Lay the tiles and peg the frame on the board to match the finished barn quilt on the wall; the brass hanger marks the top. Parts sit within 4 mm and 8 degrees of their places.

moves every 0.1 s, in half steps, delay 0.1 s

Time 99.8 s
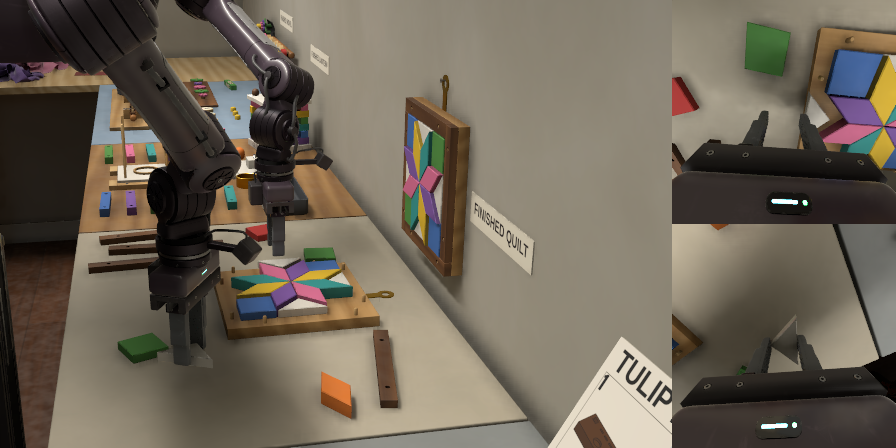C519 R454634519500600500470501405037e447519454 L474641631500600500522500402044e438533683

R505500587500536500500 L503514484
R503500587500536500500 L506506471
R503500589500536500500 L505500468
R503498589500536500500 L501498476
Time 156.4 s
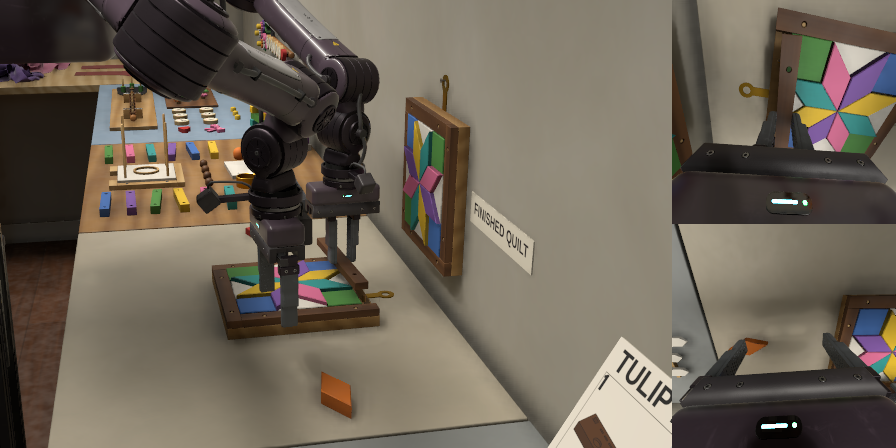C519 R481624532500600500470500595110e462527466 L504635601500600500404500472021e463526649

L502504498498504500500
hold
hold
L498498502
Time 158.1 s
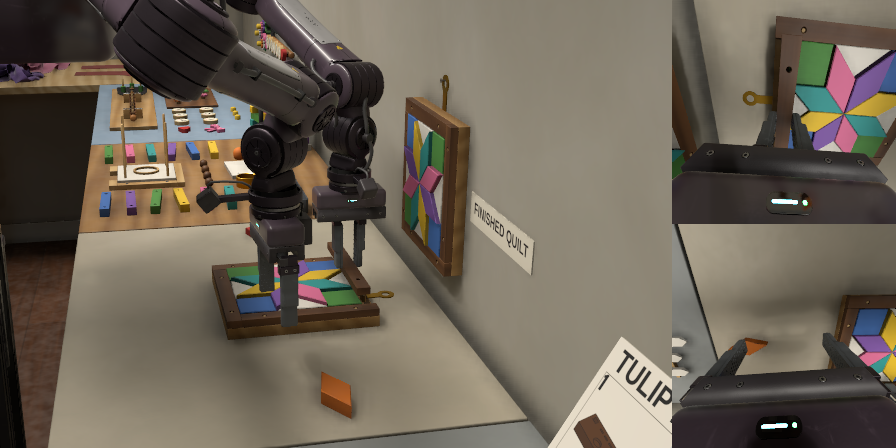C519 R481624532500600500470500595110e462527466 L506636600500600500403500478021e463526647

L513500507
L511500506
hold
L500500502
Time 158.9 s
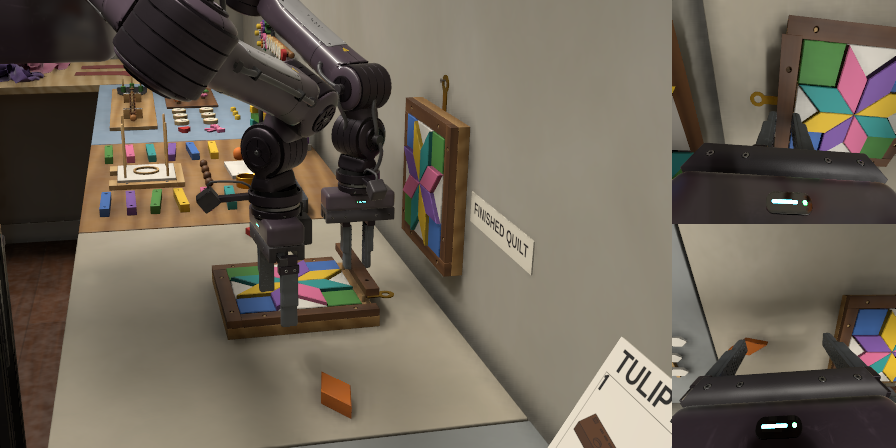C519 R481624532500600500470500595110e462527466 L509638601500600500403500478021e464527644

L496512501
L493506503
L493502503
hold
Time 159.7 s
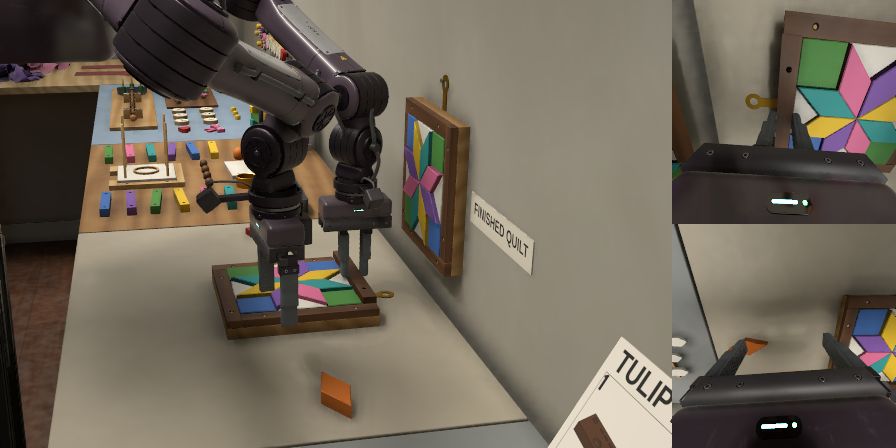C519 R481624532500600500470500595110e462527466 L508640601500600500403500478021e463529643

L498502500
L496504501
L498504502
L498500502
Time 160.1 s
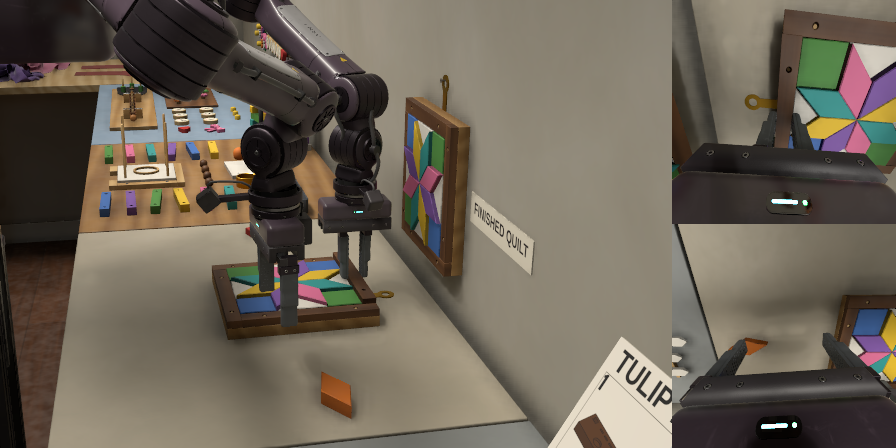C519 R481624532500600500470500595110e462527466 L508641601500600500403500478021e463529643

hold
hold
L498496502500500500510
L498496502500500500507
hold
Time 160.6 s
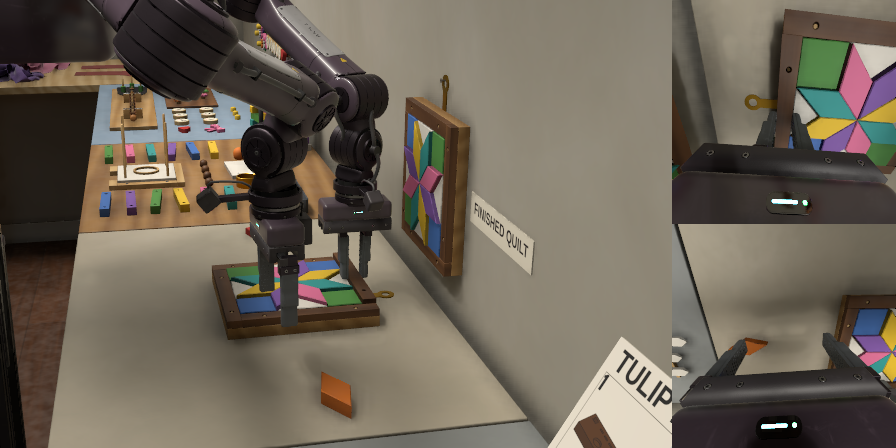C519 R481624532500600500470500595110e462527466 L508641601500600500403500478021e463529643

hold
hold
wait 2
L498496502
L498490502
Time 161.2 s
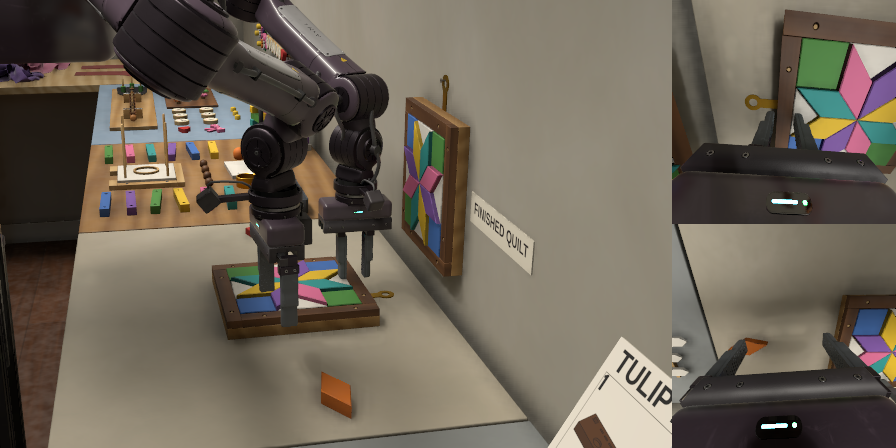C519 R481624532500600500470500595110e462527466 L508641601500600500403500478028e463529643

L500482502
L509484506
L518492510
L518502510
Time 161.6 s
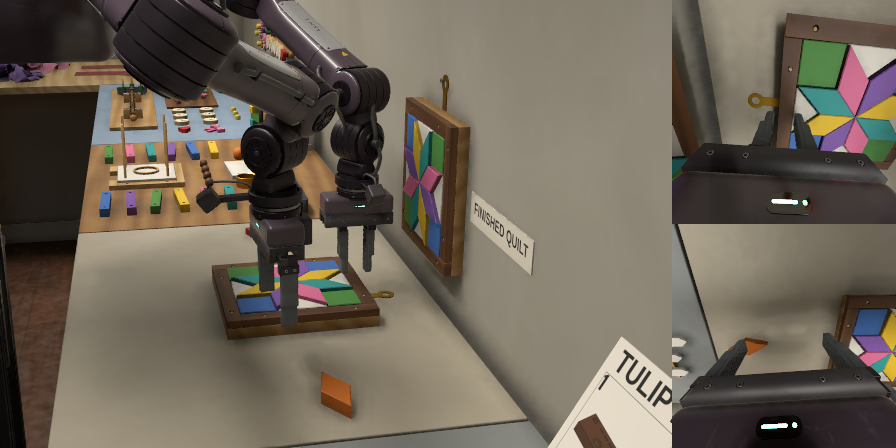C519 R481624532500600500470500595110e462527466 L510638601500600500403500478028e464528643

L513508507
L503512503
L498516502
L496514501
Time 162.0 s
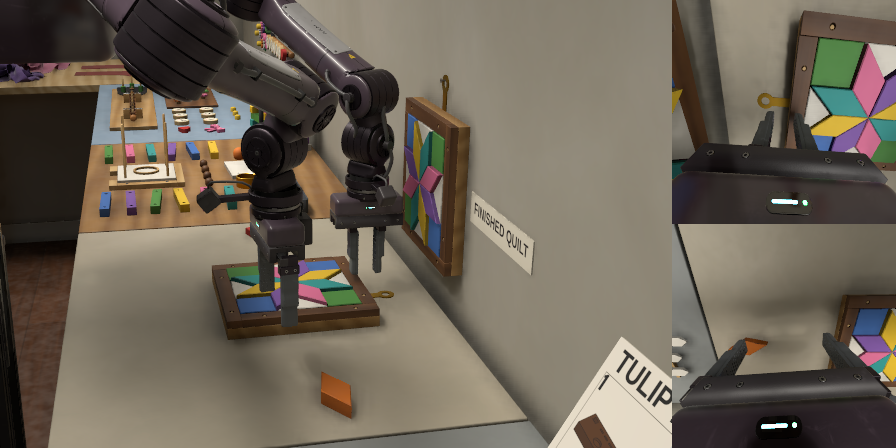C519 R481624532500600500470500595110e462527466 L513640602500600500403500478028e464529640

hold
L497486503
L495470505500500498540
L484462515500500500540
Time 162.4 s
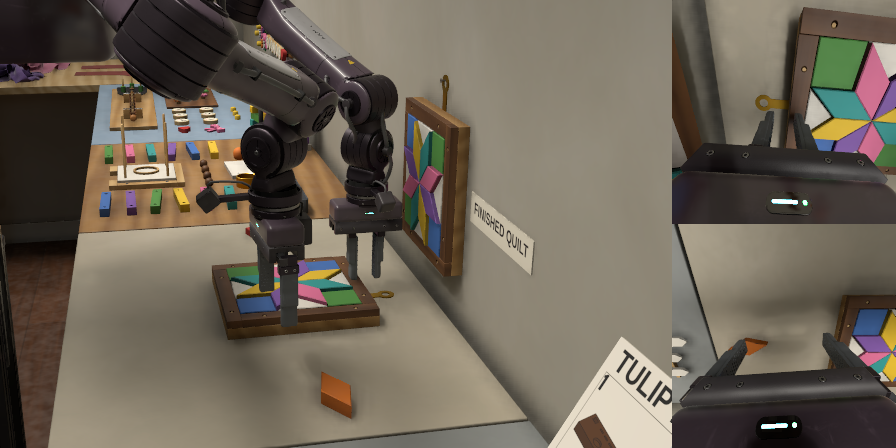C519 R481624532500600500470500595110e462527466 L513641602500600500402500478028e464529640

R498498502 L468464526500500500540
L453476539500500500540
L436490549500500500540
L425496559500500500540
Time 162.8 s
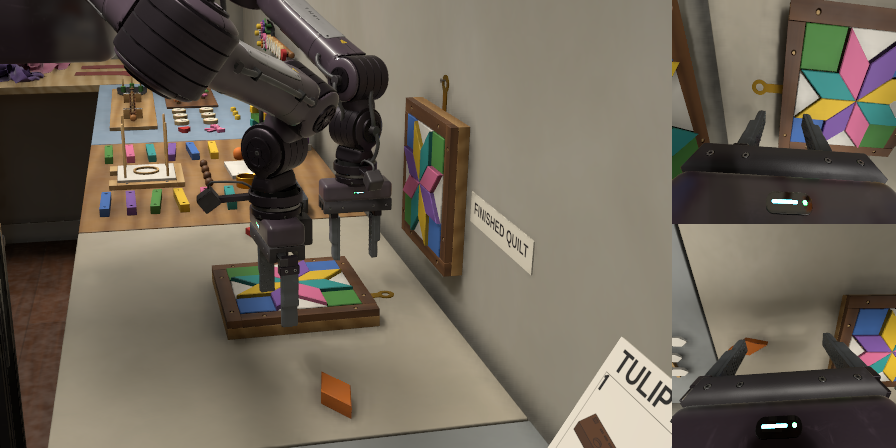C519 R481624532500600500470500595110e462527466 L507634607500600500402500478059e463524652

L420494564500500500537
L418488564
L418482564
L418480566
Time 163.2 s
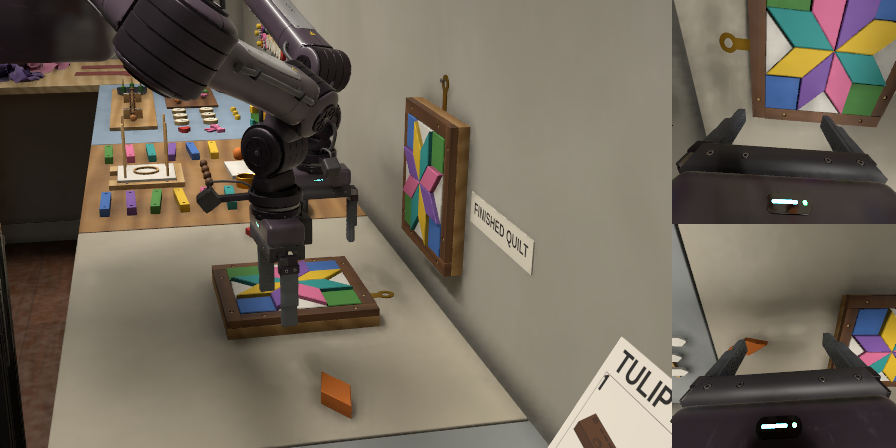C519 R481624532500600500470500595110e462527466 L490632621501600500402501478110e455521671

L416480565
L416478565e438472566
L418480566e433472561
L425482559e431476554
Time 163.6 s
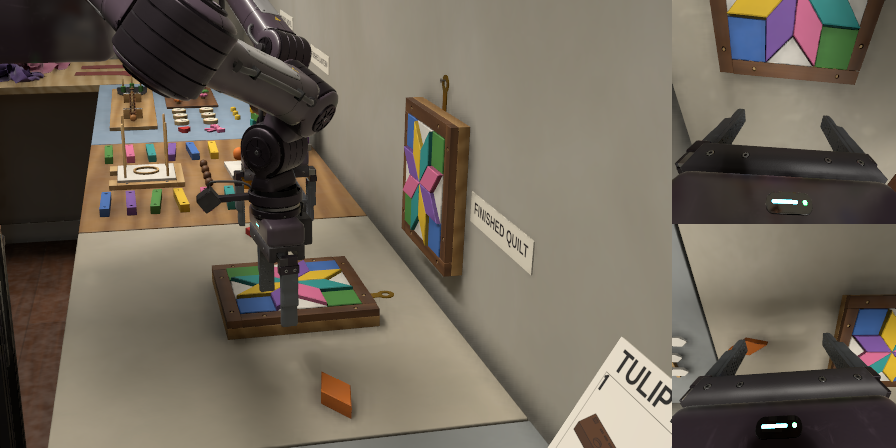C519 R481624532500600500470500595110e462527466 L472628635501600500403501478110e441516688

L433484551
L450488540
L465492527
L481496512
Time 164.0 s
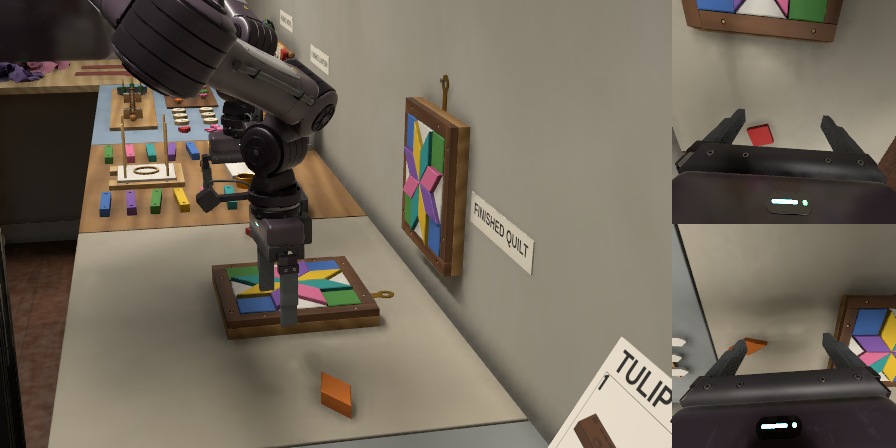C519 R481624532501600500470500595110e462527466 L458625647501600500402501478110e426511698

L493498505
hold
hold
hold
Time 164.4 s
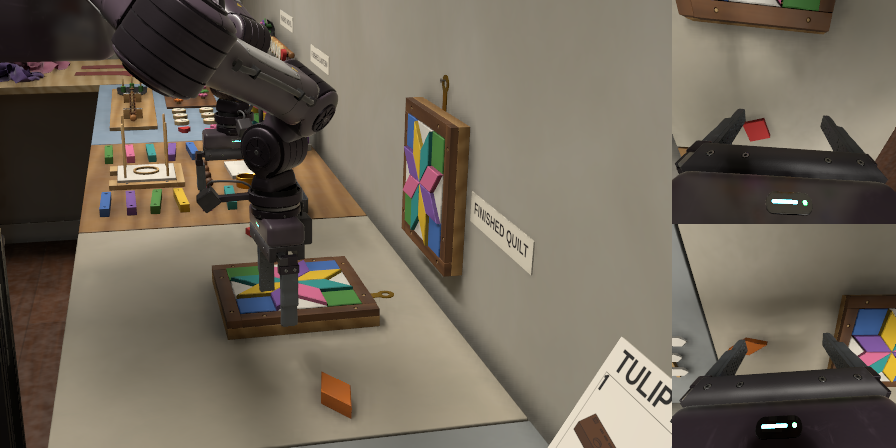C519 R481624532500600500470500595110e462527466 L456624649500600500402500478110e424511700

hold
hold
L498500498
hold
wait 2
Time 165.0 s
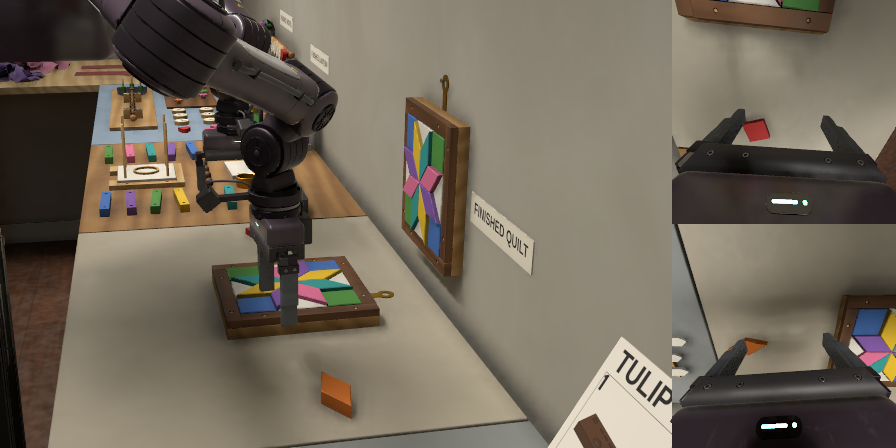C519 R481624532500600500470500595110e462527466 L456624648500600500402500478110e424511700

hold
hold
hold
hold
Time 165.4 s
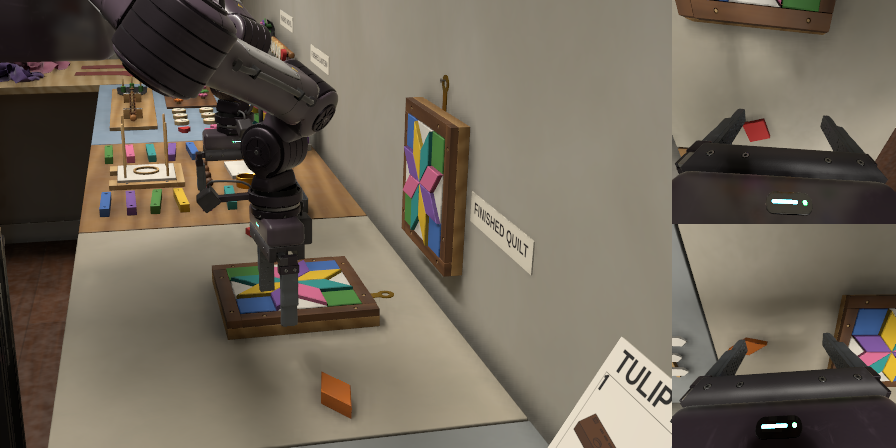C519 R481624532500600500470500595110e462527466 L456624648500600500402500478110e424511700

hold
hold
hold
hold
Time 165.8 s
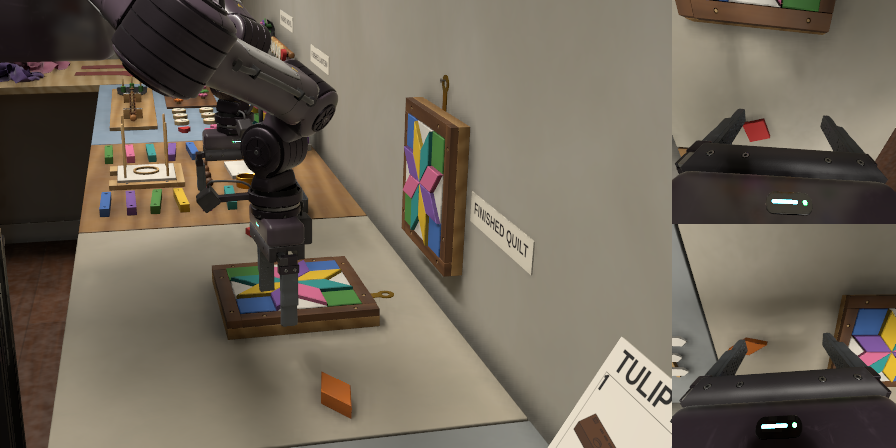C519 R481624532500600500470500595110e462527466 L456624648500600500402500478110e424511700

done
